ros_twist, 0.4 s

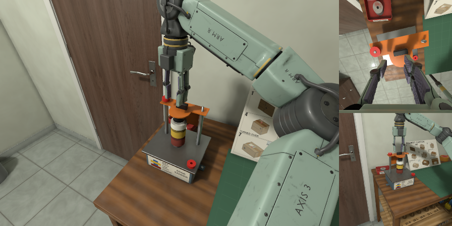R 661 183 292, 1 0 -100, -31 -95 0, 43. Base. Head 22 35. Camera 238 33 544, 76 30 -58, 37 -93 0

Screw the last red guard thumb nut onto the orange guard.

twist: {linear: {x: -0.138, y: -0.156, z: -0.130}, angular: {x: 0.01, y: 0.00, z: 2.03}}
gripper: {position: 0.043}
cmd_vel: {linear: {x: 0.000, y: 0.000}, angular: {z: 0.000}}
head: {pan: 0.00, tilt: 0.00}
